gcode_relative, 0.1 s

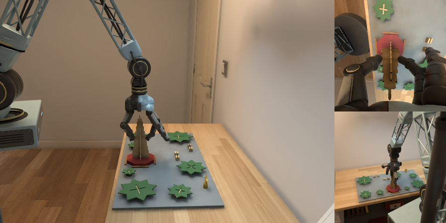R 543 -66 123, 1 -1 -100, 96 -29 2, 40, tips 0 -33 176, 30 98 175, 0 30 177, -30 107 171. Camera 265 -1040 529, 36 89 -29, 93 -37 3

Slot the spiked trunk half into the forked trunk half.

G91 G1 X-0.1 Y0.1 Z-0.7 A0.0 B0.0 C0.0 S26.1
